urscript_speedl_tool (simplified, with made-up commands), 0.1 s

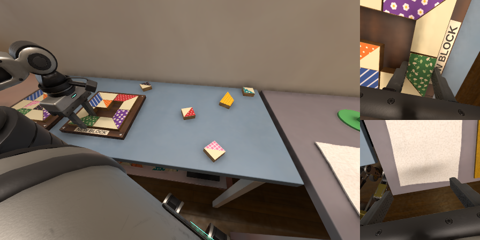R 508 126 17, 0 100 0, 99 0 -10, 110. L -330 318 287, 0 100 0, -14 0 -99, 45. Base. Head 32 48. Camera 349, 0 74 67, 100 0 0

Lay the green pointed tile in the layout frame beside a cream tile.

right: speedl(in_tool([0.000, 0.000, 0.000, 0.00, 0.00, 0.00]), a=5)
right: rq_move(0)
left: speedl(in_tool([-0.004, 0.000, 0.001, 0.00, 0.00, 0.00]), a=5)
left: rq_move(115)
set_base([0.000, 0.000, 0.00])
set_head([0.00, 0.00])
